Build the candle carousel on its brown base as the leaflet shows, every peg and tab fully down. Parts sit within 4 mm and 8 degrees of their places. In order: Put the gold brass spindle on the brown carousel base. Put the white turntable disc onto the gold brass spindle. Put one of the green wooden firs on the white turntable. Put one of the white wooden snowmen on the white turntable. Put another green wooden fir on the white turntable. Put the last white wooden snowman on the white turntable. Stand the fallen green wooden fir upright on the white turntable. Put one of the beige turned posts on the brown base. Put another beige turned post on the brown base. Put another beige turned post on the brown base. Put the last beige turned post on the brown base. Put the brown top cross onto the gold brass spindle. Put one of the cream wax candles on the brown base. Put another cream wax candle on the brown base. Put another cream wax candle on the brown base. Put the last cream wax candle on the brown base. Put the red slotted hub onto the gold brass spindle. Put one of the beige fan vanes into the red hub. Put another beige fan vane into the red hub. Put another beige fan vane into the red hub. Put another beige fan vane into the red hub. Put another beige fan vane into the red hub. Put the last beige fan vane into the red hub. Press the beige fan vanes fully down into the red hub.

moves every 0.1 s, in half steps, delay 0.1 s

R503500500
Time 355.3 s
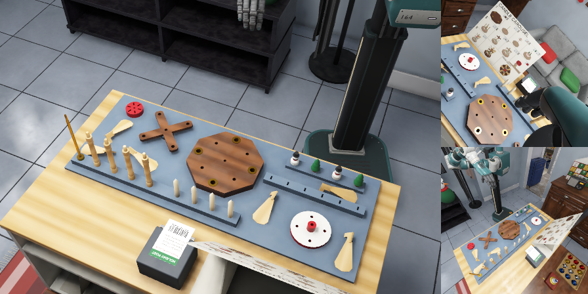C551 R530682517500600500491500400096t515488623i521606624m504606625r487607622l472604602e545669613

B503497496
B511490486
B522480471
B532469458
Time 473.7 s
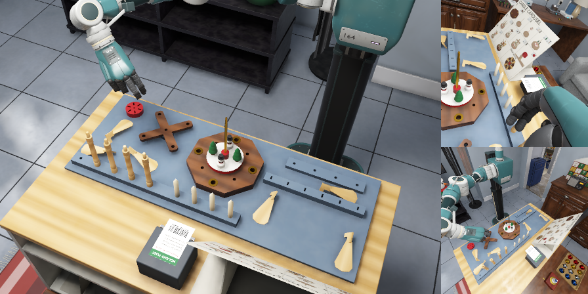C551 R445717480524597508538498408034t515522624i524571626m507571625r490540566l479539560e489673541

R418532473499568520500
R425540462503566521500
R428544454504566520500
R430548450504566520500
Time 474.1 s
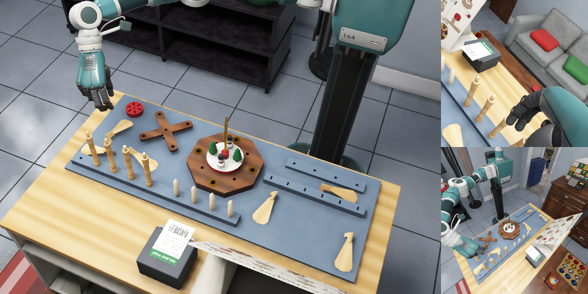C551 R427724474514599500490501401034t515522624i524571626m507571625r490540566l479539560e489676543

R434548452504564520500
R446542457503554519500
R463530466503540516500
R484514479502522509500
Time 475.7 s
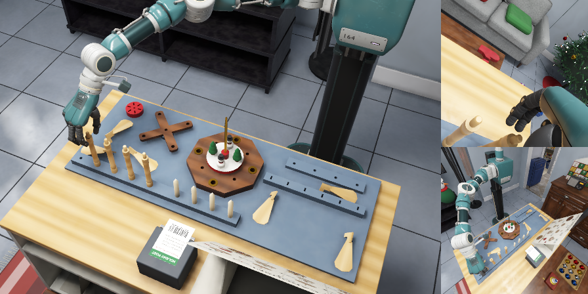C551 R413746463499600500444500417032t515523624i524570626m507570625r490540566l479539560e490682533

hold
hold
R507496502
R508496503
hold
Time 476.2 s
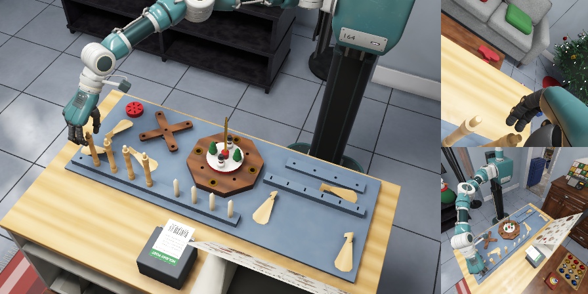C551 R413746463499600500444500417032t515523624i524570626m507570625r490540566l479539560e490682533

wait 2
Rt500503500i500497500m500498500
Rt500505500i500494500m500495500
hold
Rt499504500i500494500m500495500
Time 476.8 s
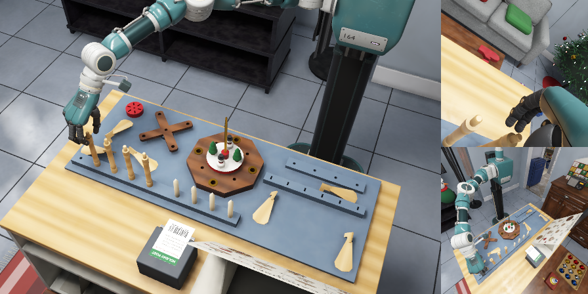C551 R414746463499600500444500417028t516525624i524568626m507569625r490540566l479539560e490682534

Rt499504500i500494500m500495500
Rt500504500i500494500m500495500
Rt500504500i500494500m500495500
Rt500505500i500494500m500495500
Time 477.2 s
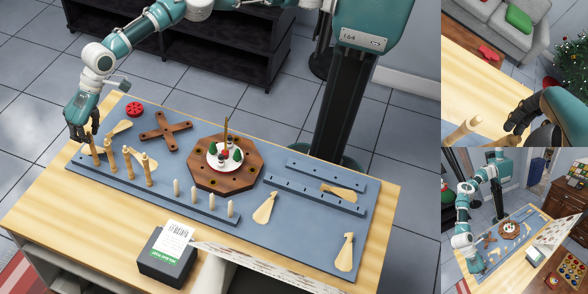C551 R414746463499600500444500417016t515530624i524560626m507562625r490540566l479539560e490682534

Rt500499500i500494500m499500500
Rt500499500i500494500
Rt501509497i499497498m500495498r500500499
Rt501517495i498495497m500492497r500500497l501500497
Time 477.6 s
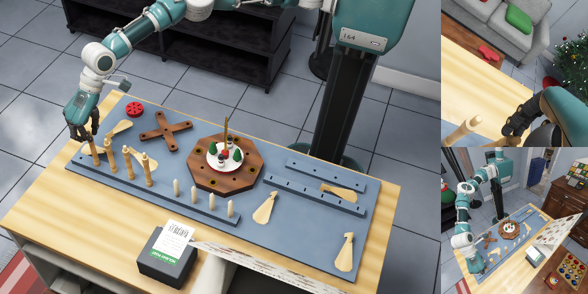C551 R414746463499600500444500417013t515530625i524554626m506561626r490540566l479539560e490682534

R507492502t501514497
R508474503t500513497m499491497r500500497
R507454502t500509497m499491496r500500497l501500497
R515440487m500498500
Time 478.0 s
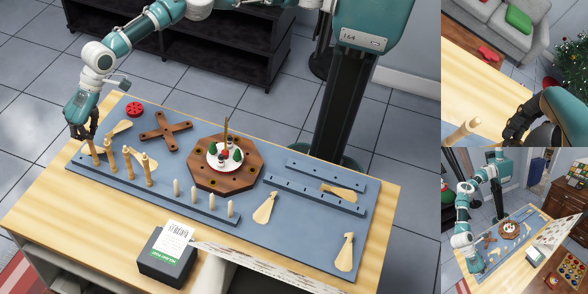C551 R414744463499600500444500417000t516540623i523550624m506555624r490540563l479539557e490681534

R526434466501502502500t501505498i500497499m500499500r500500497
R539428447501504502500t500498502i501499501m501501503r500500505l499500505
R542424436501506502500m501499502
R531448457500504500500t500499502m501498502
